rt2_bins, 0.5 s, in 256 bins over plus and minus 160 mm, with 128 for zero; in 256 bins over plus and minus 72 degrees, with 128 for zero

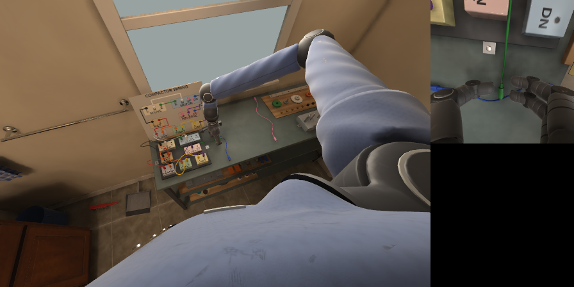R 649 -212 885, 0 -9 -100, 100 6 0, 28, tips 0 -26 159, 15 24 160, -15 24 160. Base. Head -19 58. Camera 123 -29 1733, 49 -17 -85, -33 -94 0

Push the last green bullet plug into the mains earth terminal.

0 129 120 115 128 129 130 209 128 128 128 128 128 128 128 128 128 128 128 128 128 128
